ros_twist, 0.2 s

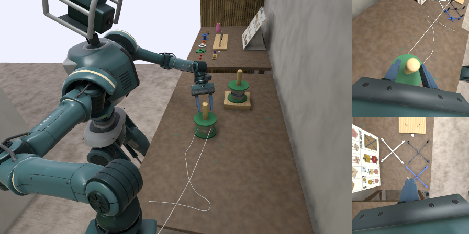R 246 -701 313, -10 -27 -96, -99 -2 11, 0. L 457 13 152, 8 -66 -75, -99 -12 1, 50. Base. Camera 378 -815 765, -7 78 -62, 100 1 -9

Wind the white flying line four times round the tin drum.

right_twist: {linear: {x: 0.012, y: 0.039, z: -0.012}, angular: {x: 0.00, y: 0.00, z: 0.04}}
right_gripper: {position: 0.000}
left_twist: {linear: {x: -0.002, y: 0.021, z: 0.021}, angular: {x: 0.00, y: 0.00, z: 0.00}}
left_gripper: {position: 0.050}
cmd_vel: {linear: {x: 0.000, y: 0.000}, angular: {z: 0.00}}
